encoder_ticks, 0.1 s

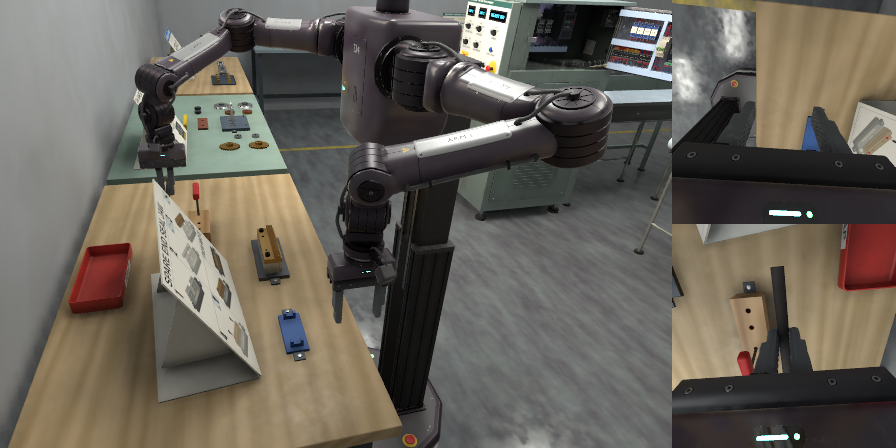R joints 93 23 -114 69 -69 11 47, 570 -163 175, 0 0 -100, 100 1 0, 11. L joints 89 113 -111 132 -73 -15 17, 221 408 169, 0 0 -100, 100 0 0, 64. Torso joints 902. Base. Camera 456 1025 725, -25 -83 -49, -96 26 4
3109,2306,750,2834,1258,2171,2587,11,3058,3332,780,3552,1222,1880,2241,64,902,0,0,2048

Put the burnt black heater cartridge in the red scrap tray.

3109,2303,749,2830,1256,2173,2586,0,3058,3330,780,3550,1222,1882,2241,64,901,34,16,2049
